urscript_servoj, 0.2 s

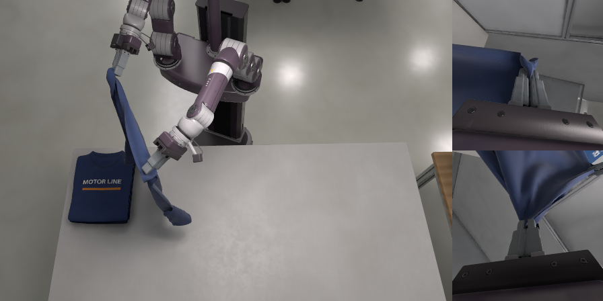R joints -11 -19 -20 129 -24 23 54, 413 -155 708, 93 2 -37, 15 89 44, 4. L joints 0 32 -14 73 -129 -33 26, 685 93 684, 83 -43 -37, 26 -29 92, 7. Torso joints 841. Base. Camera 1006 475 1732, -40 -16 -90, -36 93 -1
servoj([-0.1966, -0.3304, -0.3452, 2.2589, -0.4209, 0.4031, 0.9427]) # right
rq_move(243) # right
servoj([-0.0006, 0.5643, -0.2440, 1.2725, -2.2533, -0.5822, 0.4487]) # left
rq_move(237) # left
set_torso([0.841])
set_base([0.000, 0.000, 0.0000])

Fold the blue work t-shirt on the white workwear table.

servoj([-0.3310, -0.3232, -0.3594, 2.2724, -0.6988, 0.4849, 1.3139]) # right
rq_move(246) # right
servoj([-0.0340, 0.6330, -0.2469, 1.1852, -2.2761, -0.5615, 0.4460]) # left
rq_move(247) # left
set_base([0.000, 0.000, -0.0005])
